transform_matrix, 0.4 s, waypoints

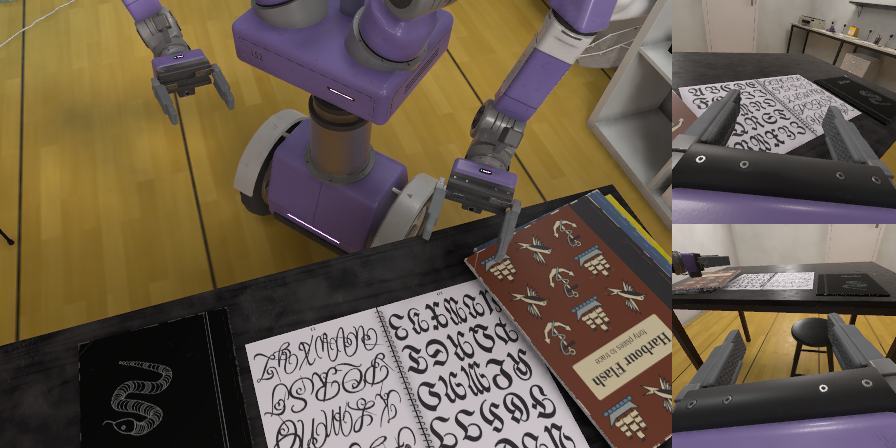R 370 -65 83, 47 88 -7, 88 -46 12, 94. L 385 449 115, 98 21 -7, 21 -98 0, 94. Camera 822 503 754, -47 -29 -83, -54 84 1
right matrix: -0.074 0.879 0.472 0.370 0.118 -0.462 0.879 -0.065 0.990 0.121 -0.070 0.083; gripper: 0.094
left matrix: 0.068 0.211 0.975 0.385 0.017 -0.977 0.211 0.449 0.998 0.002 -0.070 0.115; gripper: 0.094

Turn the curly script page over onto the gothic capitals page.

right matrix: 0.158 0.787 0.596 0.475 0.321 -0.612 0.723 0.051 0.934 0.077 -0.350 0.076
left matrix: 0.444 0.234 0.865 0.448 0.141 -0.971 0.191 0.407 0.885 0.037 -0.464 0.078
